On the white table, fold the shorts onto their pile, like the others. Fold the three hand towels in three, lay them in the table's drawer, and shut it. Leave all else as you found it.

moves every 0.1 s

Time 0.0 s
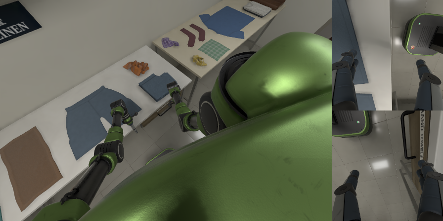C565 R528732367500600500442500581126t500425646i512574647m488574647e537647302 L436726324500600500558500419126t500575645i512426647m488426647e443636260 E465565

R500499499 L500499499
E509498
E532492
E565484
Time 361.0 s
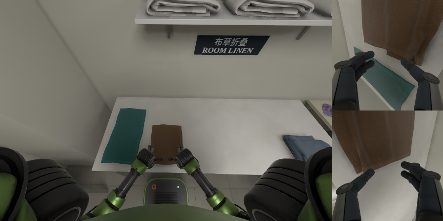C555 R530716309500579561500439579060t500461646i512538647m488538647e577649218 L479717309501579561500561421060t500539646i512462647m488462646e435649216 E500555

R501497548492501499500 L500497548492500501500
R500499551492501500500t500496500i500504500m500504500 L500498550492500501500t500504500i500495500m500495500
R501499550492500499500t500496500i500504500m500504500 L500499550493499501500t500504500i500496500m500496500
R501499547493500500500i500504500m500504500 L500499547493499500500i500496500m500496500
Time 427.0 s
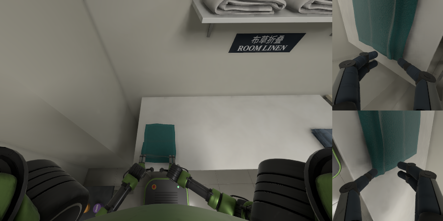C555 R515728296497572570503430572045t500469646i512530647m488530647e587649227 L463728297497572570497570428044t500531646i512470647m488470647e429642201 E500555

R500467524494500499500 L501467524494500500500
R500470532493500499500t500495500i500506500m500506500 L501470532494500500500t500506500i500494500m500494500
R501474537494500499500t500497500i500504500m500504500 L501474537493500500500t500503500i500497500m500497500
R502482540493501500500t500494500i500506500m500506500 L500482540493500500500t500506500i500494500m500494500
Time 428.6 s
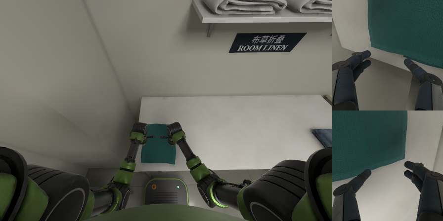C555 R516716339498587549502451587074t500454646i512545647m488545647e557654250 L464716340498587549498549413074t500546646i512455647m488455647e451654243 E500555

hold
hold
R501502499498500500500 L501502499498500500500
R501506498496500500500 L501505499496500500500
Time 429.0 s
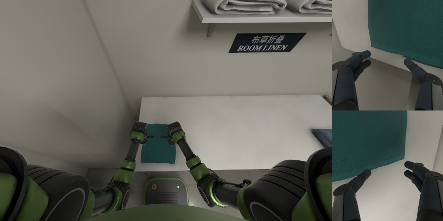C555 R516716339498587548502452587074t500454646i512545647m488545647e557654251 L464716340497588548498548412074t500546646i512455647m488455647e451654244 E500555

R501510498493500500500 L501510498493500500500
R501514498491500500500 L501514497491500499500
R501518498488500499500 L502519496489500499500
R501521497486500499500 L502521496487499499500
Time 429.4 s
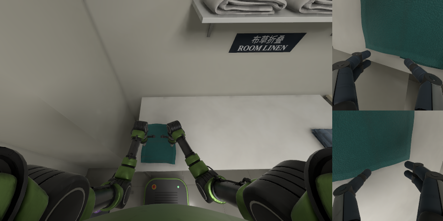C555 R516720339498591541502459591074t500454646i512545647m488545647e555653255 L465720339498591541498541409074t500546646i512455647m488455647e452654248 E500555

R501523498485500499500 L502523497485499499500
R501524498485500500500 L501523498484499499500
R501523499484500500500 L501524499484500499500
R500523500484500500500 L500523500485500499500
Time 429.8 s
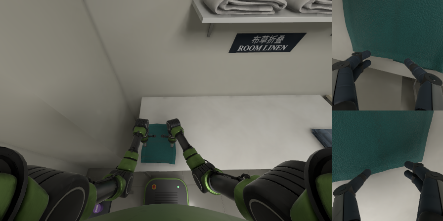C555 R517728338499597525502475597074t500454646i512545647m488545647e552651263 L465728338499597525499525403074t500546646i512455647m488455647e453653257 E500555

R500522500484500499500 L500522500485500499500
R500521500485500499500 L500521500485500499500
R500519500486500499500 L501519500486500500500
R500517500488500500500 L501518500487500500500
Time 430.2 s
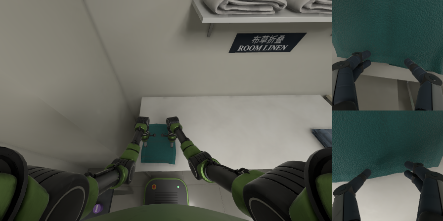C555 R517735337500600509501491600074t500454646i512545647m488545647e547647275 L465735338500600509499509400074t500546646i512455647m488455647e454650269 E500555

R501515500491500500500 L500515500490500500500
R501513499494500500500 L500513499
L500508498497500500500
R500504498498500500500 L500504498
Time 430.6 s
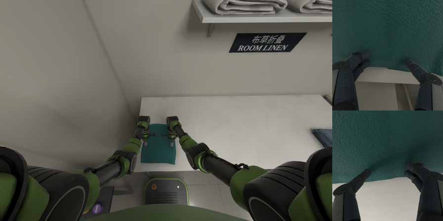C555 R517740337500600500501500600074t500454646i512545647m488545647e544643283 L465740338500600500499500400074t500546646i512455647m488455647e455647277 E500555

hold
hold
hold
hold
hold
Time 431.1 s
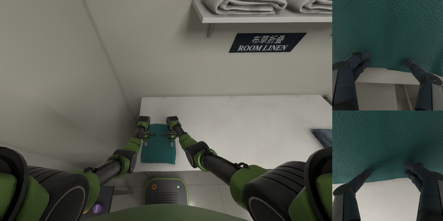C555 R517740337500600499501501600074t500454646i512545647m488545647e544642285 L465740338500600500499500400074t500546646i512455647m488455647e455647278 E500555

R501501499 L500501499
R500502499
R500504499 L500502499
R500504499 L500502499
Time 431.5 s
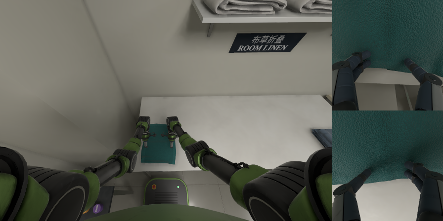C555 R517741337500600499501501600074t500454646i512545647m488545647e544642285 L465741338500600500499500400074t500546646i512455647m488455647e455647278 E500555

R500504499 L500503499
R501504499 L500503499
R501504499 L500503499
R501504499 L501503499
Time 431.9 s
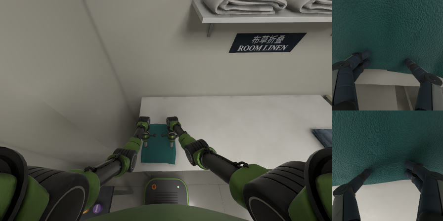C555 R517742338500600499501501600075t500453646i512545647m488545647e543641287 L465742338500600500499500400074t500546646i512455647m488455647e455646279 E500555

L501503499
Rt500503500i500498500m500498500 L501503499t500498500i500502500m500503500
Rt500509500i500493500m500493500 Lt500491499i500507499m500507499
Rt500519498i500485499m500485499 L500502499t500481497i500515498m500515498
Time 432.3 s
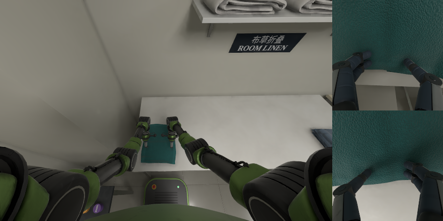C555 R517743338500600499501501600068t500457646i512542647m488542647e543640288 L465743338500600500499500400066t500542645i512459647m488459646e456646280 E500555

Rt500525496i500481498m500481498 L500502500t500474495i500519497m500519497
Rt500519497m500485498 Lt500482497i500514498m500514498
Ri500490499m500490499 Lt500491500i500509500m500509500
Rt500503501i500494500m500494500 L500501500t500498502
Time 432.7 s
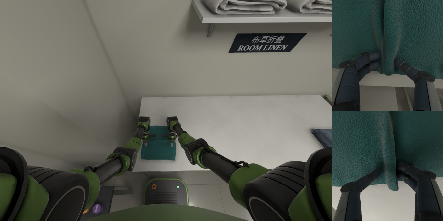C555 R517743338500600499501501600030t500477642i512525645m488525645e543640288 L465743338500600500499500400030t500522642i512475645m488475645e456646280 E500555

R500501498t500500502m500497501 L500501499t500501502m500502501
R500502498t500499502i500499501
Ri500499501 L500502499i500501501m500501501
L500503499t500502502i500500501m500500501
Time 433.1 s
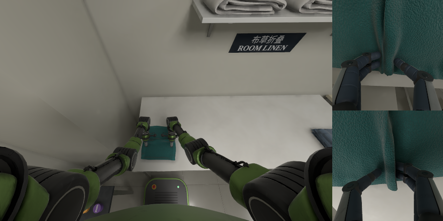C555 R516743338500600499501501600028t500478644i512523646m488523646e543640289 L465743338500600500499500400028t500522644i512477646m488476646e456646281 E500555

Rt500498501 Lt500503502
hold
Rt500494502i500504501m500504501 L500502498t500506502i500495501m500496501
Rt500487502i500512501m500512501 Lt500514502i500488501m500489501
Rt500482502i500517501m500517501 Lt500518502i500484501m500484501
Rt500482501i500516500m500516500 Lt500518501i500486500m500486500
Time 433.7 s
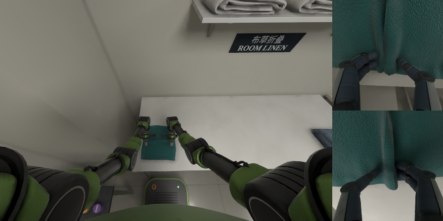C555 R516743338500600499501501600043t500471645i512531647m488531646e543640289 L465743339500600500499500400045t500530645i512468647m488468647e456646281 E500555

Rt500484501i500513500m500513500 Lt500516500i500489499m500489499
Rt500487501i500510500m500509500 Lt500513500i500492499m500492499
R501503497t500489500i500507500m500506500 Lt500510500m500494500
Rt500499500i500499500m500499500 Lt500501501i500502501m500501501
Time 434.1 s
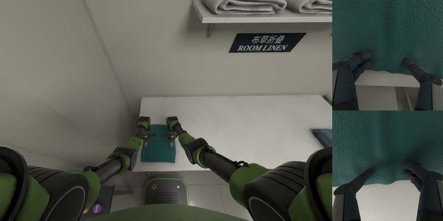C555 R516743338500600499501501600070t500457645i512543646m488543646e543640289 L465743338500600500499500400069t500544645i512457646m488457646e456646281 E500555

Rt500512499i500491500m500492500 Lt500488499i500509500m500509500
Rt500525496i500481498m500482498 Lt500474496i500519498m500519498
Rt500535490i500474495m500474495 Lt500464490i500526495m500527495
Rt500529491i500476495m500476495 Lt500472491i500522495m500523495
